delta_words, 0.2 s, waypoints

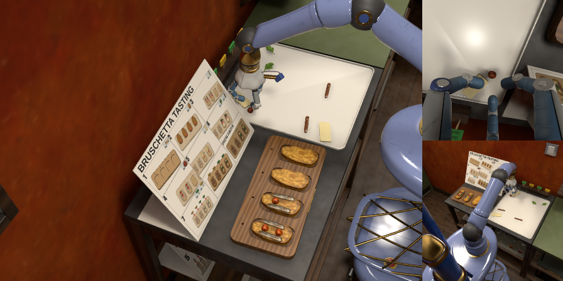R 36 1255 1144, 0 100 0, -65 0 -76, 32, tips 0 -24 133, 20 12 133, -20 12 133. Base. Camera 1309, -6 78 62, 100 7 0

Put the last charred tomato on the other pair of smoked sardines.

R down 37 tipaway 0 close 1t500500500i501500500m500500500 B500500500
